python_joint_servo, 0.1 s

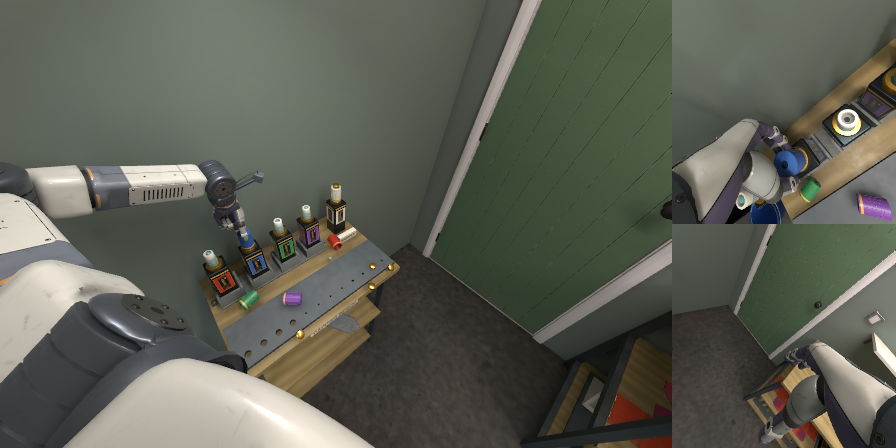R joints -2 142 -33 122 -32 7 163, 427 -456 392, 0 0 -100, 100 0 0, 96, tips 15 -12 123, 21 106 124, 4 106 125, -13 107 122, -28 104 102. L joints 21 95 -42 102 74 -65 81, 398 555 230, -15 -34 -93, -38 -85 37, 35, tips 15 -22 124, 24 -71 125, 6 -72 125, -10 -42 56, -22 -42 51. Torso joints 850. Base. Head 32 44. Camera 120 43 765, 61 38 -69, 53 -85 0
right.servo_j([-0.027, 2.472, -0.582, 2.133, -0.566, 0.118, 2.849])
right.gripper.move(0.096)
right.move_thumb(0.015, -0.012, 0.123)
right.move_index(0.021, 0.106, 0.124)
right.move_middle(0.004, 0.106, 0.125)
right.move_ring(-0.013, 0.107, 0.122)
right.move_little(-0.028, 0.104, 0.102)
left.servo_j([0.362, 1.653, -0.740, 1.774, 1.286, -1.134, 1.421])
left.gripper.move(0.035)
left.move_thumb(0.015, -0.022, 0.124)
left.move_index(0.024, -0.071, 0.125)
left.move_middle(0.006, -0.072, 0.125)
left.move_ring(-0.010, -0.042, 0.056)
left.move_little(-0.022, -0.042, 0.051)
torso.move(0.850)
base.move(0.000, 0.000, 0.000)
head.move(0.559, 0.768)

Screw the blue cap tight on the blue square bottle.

left.servo_j([0.356, 1.669, -0.749, 1.765, 1.326, -1.051, 1.185])
left.gripper.move(0.020)
left.move_thumb(0.017, -0.050, 0.115)
left.move_index(0.022, -0.056, 0.121)
left.move_middle(0.006, -0.057, 0.120)
left.move_ring(-0.010, -0.042, 0.057)
left.move_little(-0.021, -0.041, 0.052)
